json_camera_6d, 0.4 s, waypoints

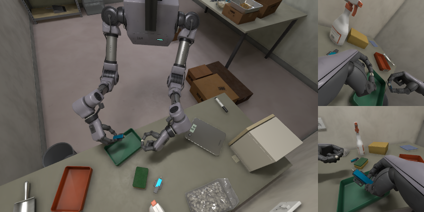R -233 165 798, 59 44 67, 6 81 -58, 13, tips 15 31 124, 22 60 124, 5 57 125, -12 43 55, -28 40 50. L -87 174 754, -95 1 31, 13 -90 41, 1, tips 16 -33 108, 22 -55 109, 5 -44 67, -12 -41 60, -27 -38 55. Base. Camera 871, 7 -57 -82
{"right": {"position": [-0.233, 0.165, 0.798], "rotation": [0.803, -0.387, -0.453, 0.060, 0.809, -0.585], "gripper": 0.013, "thumb": [0.015, 0.031, 0.124], "index": [0.022, 0.060, 0.124], "middle": [0.005, 0.057, 0.125], "ring": [-0.012, 0.043, 0.055], "little": [-0.028, 0.040, 0.050]}, "left": {"position": [-0.087, 0.174, 0.754], "rotation": [-0.287, -0.434, -0.854, 0.128, -0.901, 0.415], "gripper": 0.001, "thumb": [0.016, -0.033, 0.108], "index": [0.022, -0.055, 0.109], "middle": [0.005, -0.044, 0.067], "ring": [-0.012, -0.041, 0.060], "little": [-0.027, -0.038, 0.055]}, "base": [0.000, 0.000, 0.000]}

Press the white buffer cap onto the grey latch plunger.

{"right": {"position": [-0.164, 0.177, 0.783], "rotation": [0.733, -0.377, -0.566, 0.011, 0.839, -0.544], "gripper": 0.000, "thumb": [0.017, 0.056, 0.115], "index": [0.021, 0.050, 0.121], "middle": [0.005, 0.042, 0.117], "ring": [-0.012, 0.043, 0.055], "little": [-0.027, 0.040, 0.051]}, "left": {"position": [-0.089, 0.174, 0.752], "rotation": [-0.267, -0.428, -0.863, 0.121, -0.904, 0.410], "gripper": 0.000, "thumb": [0.016, -0.035, 0.107], "index": [0.022, -0.053, 0.108], "middle": [0.005, -0.044, 0.068], "ring": [-0.011, -0.041, 0.060], "little": [-0.027, -0.039, 0.055]}, "base": [0.000, 0.000, 0.000]}
